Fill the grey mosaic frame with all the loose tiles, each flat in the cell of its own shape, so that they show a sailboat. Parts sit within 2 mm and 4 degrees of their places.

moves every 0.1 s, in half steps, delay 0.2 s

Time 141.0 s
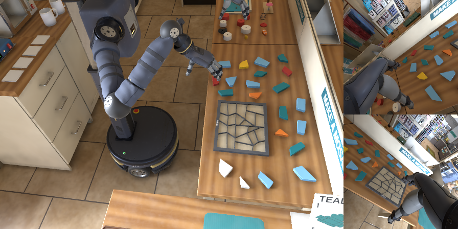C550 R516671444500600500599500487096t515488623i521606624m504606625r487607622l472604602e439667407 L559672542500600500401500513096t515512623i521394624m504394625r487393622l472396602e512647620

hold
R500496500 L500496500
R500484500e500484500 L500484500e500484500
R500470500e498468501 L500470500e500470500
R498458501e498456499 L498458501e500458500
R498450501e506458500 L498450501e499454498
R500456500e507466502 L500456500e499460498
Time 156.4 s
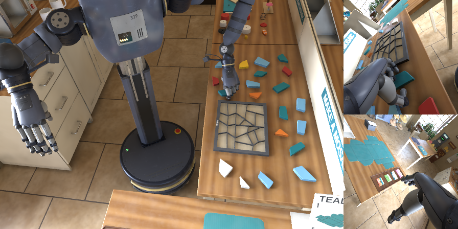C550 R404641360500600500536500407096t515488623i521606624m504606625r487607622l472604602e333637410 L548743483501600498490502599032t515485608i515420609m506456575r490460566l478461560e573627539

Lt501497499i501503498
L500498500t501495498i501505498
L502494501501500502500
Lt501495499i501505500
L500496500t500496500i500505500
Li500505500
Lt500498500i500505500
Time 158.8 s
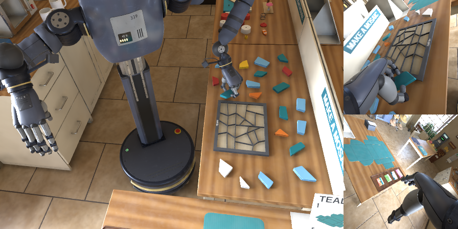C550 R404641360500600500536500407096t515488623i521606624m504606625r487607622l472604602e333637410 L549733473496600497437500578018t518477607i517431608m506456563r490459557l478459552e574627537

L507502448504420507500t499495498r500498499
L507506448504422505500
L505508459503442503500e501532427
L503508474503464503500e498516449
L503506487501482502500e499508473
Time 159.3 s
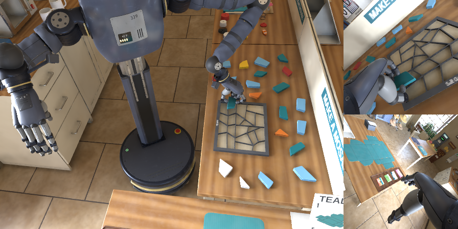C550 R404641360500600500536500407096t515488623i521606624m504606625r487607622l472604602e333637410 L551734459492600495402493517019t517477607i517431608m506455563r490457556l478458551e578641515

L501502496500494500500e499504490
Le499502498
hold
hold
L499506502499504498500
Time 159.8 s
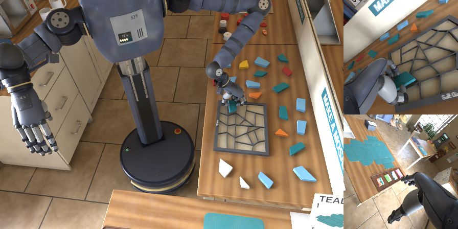C550 R404641360500600500536500407096t515488623i521606624m504606625r487607622l472604602e333637410 L551735457491600495400492504019t517477607i517431608m506455563r490457556l478458551e577643508

L499512504498506499500
L499512504498504499500
L501510502
hold
L502504501
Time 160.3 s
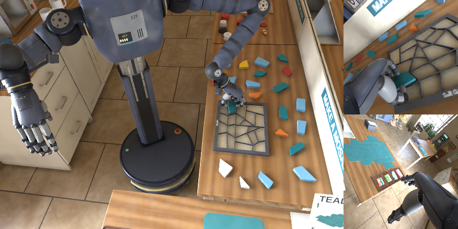C550 R404641360500600500536500407096t515488623i521606624m504606625r487607622l472604602e333637410 L551738457492600494401493507019t517477607i517431608m506455563r490457556l478458551e577644509

L500506500506500490500
L496508499509500479500
L498506499506500484500
hold
hold
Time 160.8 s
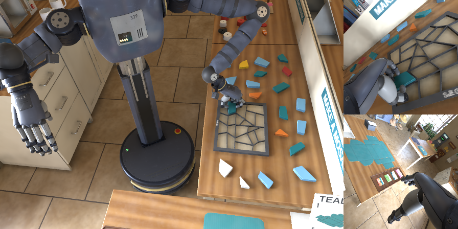C550 R404641360500600500536500407096t515488623i521606624m504606625r487607622l472604602e333637410 L551740457501600498400502507019t517477607i517431608m506455563r490457556l478458551e576648504

hold
L500498500t500497499i501504499
L500494500t500499500i500501500
L500490500t500502500i500499500
L500488500t500503500i500497499
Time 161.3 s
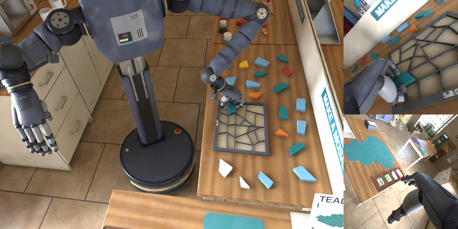C550 R404641360500600500536500407096t515488623i521606624m504606625r487607622l472604602e333637410 L551739457502600499400503507019t517477607i517431608m506455563r490457556l478458551e576649503

L500484500t499505500i499495500
L501482502t498509504i498489503m500501505r500502504l500501502
L510482514500492500500t498507503m500501506r500501504l501502505
L522484529500480500500m500500506r500502507l500501504
L543488557500462500500t500501500m500500506r500500504
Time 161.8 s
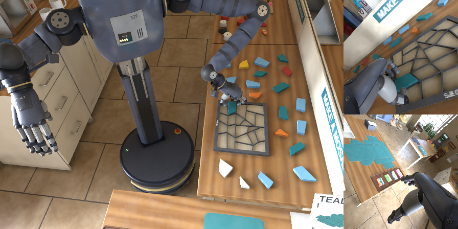C550 R404641360500600500536500407096t515488623i521606624m504606625r487607622l472604602e333637410 L551735458503600499400503507030t516484609i516423610m506456565r490458558l478459552e576647504

L561492579501448502500m500500505r500500503l500500502
L570494589501442502500m500500504r500500502
L570498591501440502500m500500502r500500502
L570500591500440500500r500500502l500500502
L570500589502440499500r500500502
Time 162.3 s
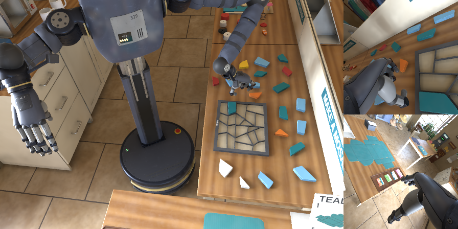C550 R404641360500600500536500407096t515488623i521606624m504606625r487607622l472604602e333637410 L566733477502600500407502464034t515487610i515419611m506456573r490459564l478460557e577639518

L570500589502440501500r500501501
L570500589500440500500r500501501l501500501
L569502591502440499500
L565506586502444499500l501501501
L550512561500458500500
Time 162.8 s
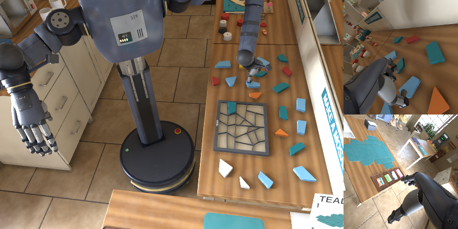C550 R404641360500600500536500407096t515488623i521606624m504606625r487607622l472604602e333637410 L586733502501600501442502418034t515487610i515419611m506456574r490460566l478460559e575628533

L531514537500474500500
L513510517
L504502505502498499500
hold
hold
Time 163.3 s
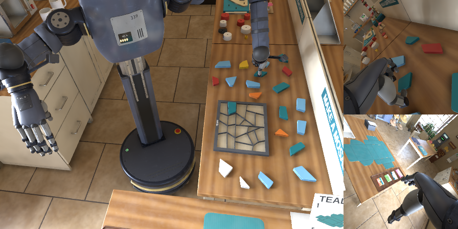C550 R404641360500600500536500407096t515488623i521606624m504606625r487607622l472604602e333637410 L595736514501600502468502405034t515487610i515419611m506456574r490460566l479461560e574626536

L498514499t501496497i501504497
L498528499t501495497i501505497
L499528498i501505497
L499522498t500497499i500503499
L498512501t501495500i501505500
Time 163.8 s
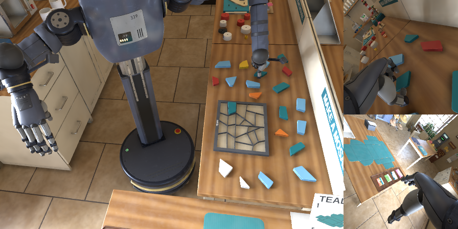C550 R404641360500600500536500407096t515488623i521606624m504606625r487607622l472604602e333637410 L595740514501600502468502405028t516483607i516423608m506456574r490460566l479461560e575628534

Li501505500
Lt501497500i501505500
Lt500498499i500505500
Lt499502500i500501500
Lt499500499i500502499r500500499l500500499
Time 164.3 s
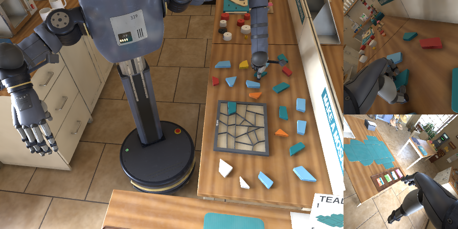C550 R404641360500600500536500407096t515488623i521606624m504606625r487607622l472604602e333637410 L595742514501600502468502405020t517478607i517430608m506456574r490460566l479461560e575630533

L500500500t500497499i501504498m500500497r500500497l500500497
Lt501495498i501505498l501500497
Lm500500497r500500497
Lt501494498i501507498m500500497r500500497l501499497
L500498500t500494499m500500497r500500497
L500492500m500500497r500500497l500500498
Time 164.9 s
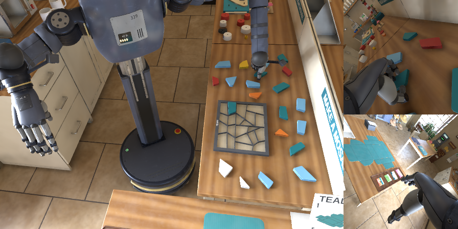C550 R404641360500600500536500407096t515488623i521606624m504606625r487607622l472604602e333637410 L595742514501600502468502405019t517478606i517431607m506456571r490460563l479461557e575630533

L499484498500502500500m500500497r500500497l500500498
L490474486501508502500
L475466470501518502500m500500497r500499497l500499498
L453470442501534502500
L434478417502548501500
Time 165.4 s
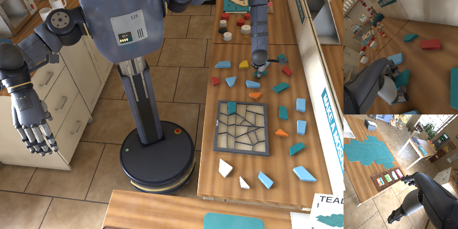C550 R404641360500600500536500407096t515488623i521606624m504606625r487607622l472604602e333637410 L595739513501600502466502406019t517477607i517431608m506456567r490460559l479460553e575628534

L426488404502554501500m500499498r499499499l500499499
L426496402501554502500e512536445
L426502404501554504500e511538433
L426500404501556504500r500498499e507540428
L425500407501556504500e502542425
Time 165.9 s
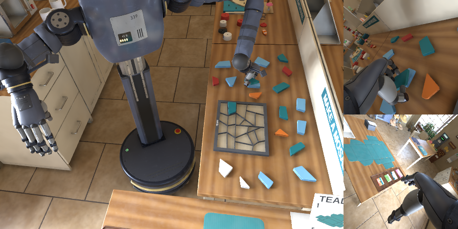C550 R404641360500600500536500407096t515488623i521606624m504606625r487607622l472604602e333637410 L577733491500600504429503430019t517477607i517431608m506455563r490459557l478459551e577633527

L425500407501554504500
L426500404501554504500
L426502404501554504500
L425504407501554504500e485530415
L428506412501552504500e482522418
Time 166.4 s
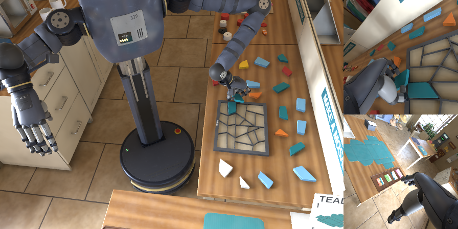C550 R404641360500600500536500407096t515488623i521606624m504606625r487607622l472604602e333637410 L556733464499600506403500476019t517477607i517431608m506455563r490457556l478459551e577644506

L446508432499540504500
L468510459499524502500
L487506483501510502500
L497502497
L501500502498500501500
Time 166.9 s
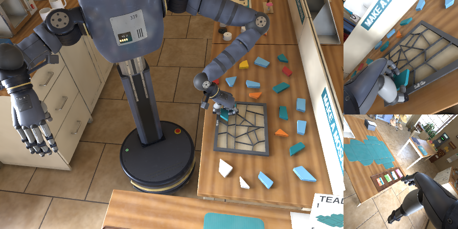C550 R403641360500600500536500407096t515488623i521606624m504606625r487607622l472604602e333636410 L540735444499600507401497517019t517477607i517431608m506455563r490457556l478459551e573651488

L501500502
hold
L500500500
L502508501
L502514501500502500500
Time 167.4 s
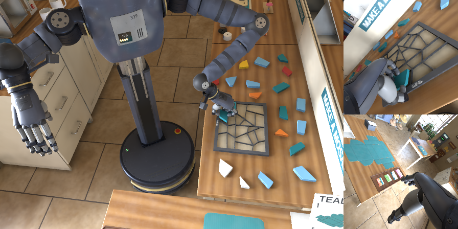C550 R404641360500600500536500407096t515488623i521606624m504606625r487607622l472604602e333636410 L539736443498600507402497518019t517477607i517431608m506455563r490457556l478459551e572651487

L501514502
L500510500
L501506496
L500504494498500501500
L499506498491500496500
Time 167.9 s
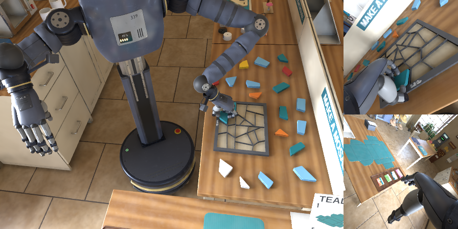C550 R404641360500600500536500407096t515488623i521606624m504606625r487607622l472604602e333636410 L540739443498600507402497519019t517477607i517431608m506455563r490457556l478459551e572652487

L499508504485500492500
L499506504490500494500
L500502500496500499500
L500500500
hold
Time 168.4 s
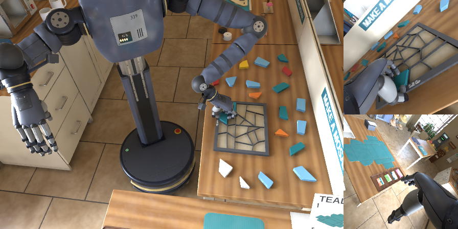C550 R404641360500600500536500407096t515488623i521606624m504606625r487607622l472604602e333636410 L540740443502600499402502519019t517477607i517431608m506455563r490457556l478459551e571654488

Lt500496498i501505498
Lt500499500i500502500
L500498500t500501500i500499500
L500494500t500503500i500498500
L500490500t500504500i500497500
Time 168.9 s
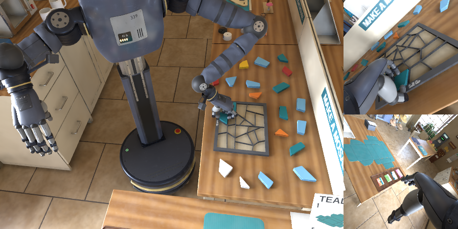C550 R404641360500600500536500407096t515488623i521606624m504606625r487607622l472604602e333636410 L540740443502600499402502519019t517477607i517431608m506455563r490457556l478459551e571654488

L500484500t499505500i500496499
L502482501t499505500i499493499m500501505r500502504l500500503e506486498
L513480511500496500500i499494500m500501506r500501504l500501503
L532480525500494500500m500500506r500502507l501502506
L559486548502488499500m500500506
